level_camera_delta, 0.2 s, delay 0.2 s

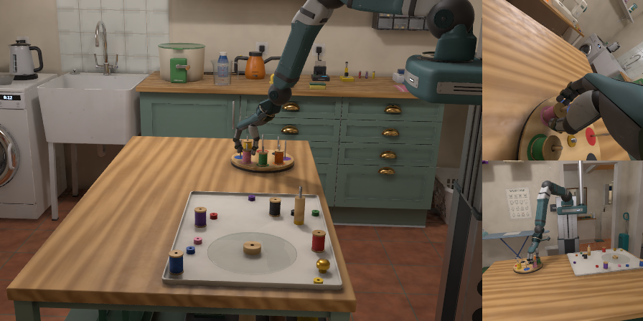R 30 542 1811, 0 100 0, -80 0 59, 36, tips 15 21 125, 24 73 126, 6 72 125. Base. Camera 1469, 1 31 95, 100 -2 0

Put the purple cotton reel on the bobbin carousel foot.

R488452456500491500506t500497500i500503500m500503500 B500500500
